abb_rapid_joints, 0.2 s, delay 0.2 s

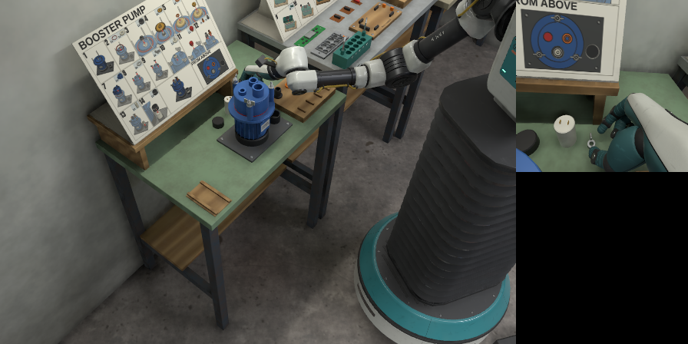R joints 23 24 75 -8 -60 89, 577 -494 820, 49 11 -87, 21 -98 0, 11, tips 15 28 124, 15 65 125, 6 44 74, -10 40 66, -21 39 60. Torso joints 333. Base. Camera 933 649 1898, -21 -60 -77, -94 33 0
MoveAbsJ [22.7,24.0,74.6,-8.4,-60.3,88.5], vmax, fine, tool0;
g_MoveTo 11.2;
Set_thumb [14.8,27.8,124.0];
Set_index [15.0,64.6,124.9];
Set_middle [6.3,43.5,74.2];
Set_ring [-9.5,40.5,66.0];
Set_little [-21.3,39.4,59.5];
Set_torso [332.7];
Set_base [0.0,0.0,0.0];

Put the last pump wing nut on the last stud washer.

MoveAbsJ [24.9,22.1,68.7,-10.6,-56.5,89.0], vmax, fine, tool0;
g_MoveTo 19.0;
Set_thumb [14.8,22.8,124.0];
Set_index [15.0,70.6,124.9];
Set_middle [6.5,43.4,74.3];
Set_ring [-9.5,40.5,66.1];
Set_little [-21.2,39.4,59.7];
Set_base [-0.2,0.0,0.0];
